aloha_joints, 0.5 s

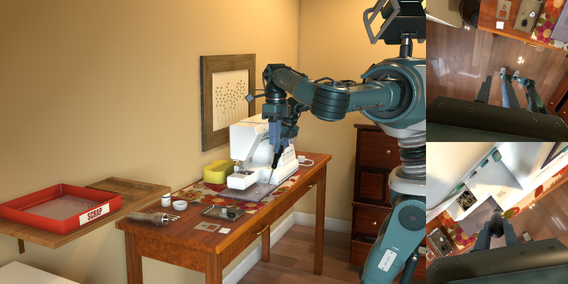R joints 77 36 -91 98 -119 77 -88, 522 -145 945, 30 -3 -95, -42 -90 -10, 25. L joints 92 77 -80 123 97 -99 46, 358 328 1095, 1 0 -100, 1 -100 0, 24. Torso joints 469. Base. Camera -138 1598 1382, 48 -85 -21, -87 -49 -2
[1.604, 1.348, -1.396, 2.138, 1.688, -1.733, 0.808, 0.22, 1.342, 0.626, -1.587, 1.708, -2.073, 1.343, -1.544, 0.23, 0.469, 0.000, 0.000, 0.000]

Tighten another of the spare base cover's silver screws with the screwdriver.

[1.604, 1.346, -1.396, 2.136, 1.689, -1.735, 0.807, 0.23, 1.230, 0.625, -1.449, 1.710, -2.141, 1.412, -0.509, 0.00, 0.468, 0.000, 0.000, 0.000]
